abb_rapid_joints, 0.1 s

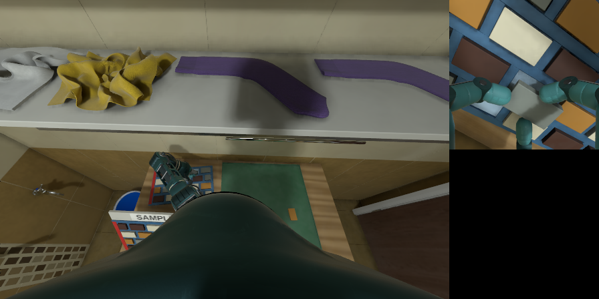R joints -41 29 55 -35 -105 -61, 432 222 38, 0 -2 -100, -15 99 -2, 36, tips 0 -24 136, 23 13 137, -25 14 136. Torso joints 779. Base. Head 0 57. Camera 100 0 861, 54 0 -84, 0 -100 0
MoveAbsJ [-40.9,28.6,55.2,-35.1,-105.5,-60.9], vmax, fine, tool0;
g_MoveTo 36.2;
Set_thumb [0.0,-24.2,135.6];
Set_index [23.1,13.3,136.7];
Set_middle [-24.5,14.2,136.2];
Set_torso [779.3];
Set_base [0.0,0.0,0.0];
Set_head [0.1,57.3];

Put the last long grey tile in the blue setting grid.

MoveAbsJ [-40.8,28.8,54.0,-34.9,-104.6,-60.4], vmax, fine, tool0;
g_MoveTo 21.5;
Set_thumb [0.0,-21.7,134.5];
Set_index [8.1,9.3,127.7];
Set_middle [-9.5,10.2,127.2];
Set_head [0.2,57.3];
